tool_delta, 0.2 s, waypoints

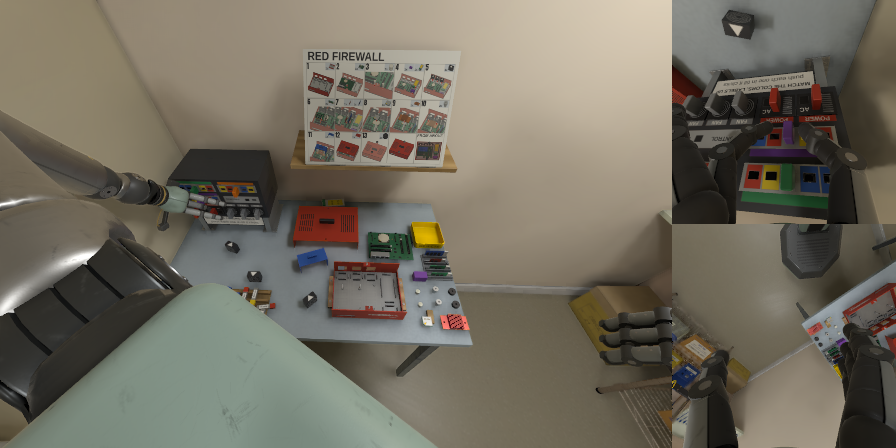R 411 327 46, 0 100 0, -83 0 56, 126, tips 0 -75 145, 23 74 147, 0 74 147, -23 74 147. L -470 596 584, 15 82 55, -96 0 27, 29, tips 0 26 146, 23 -103 129, 0 -20 147, -23 -102 129. Base. Camera 1656, 0 76 64, 100 0 0

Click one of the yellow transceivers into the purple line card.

R499501500500500500500 L536482482501500501503t500501500i500500500m500500500r500499500 B501500500
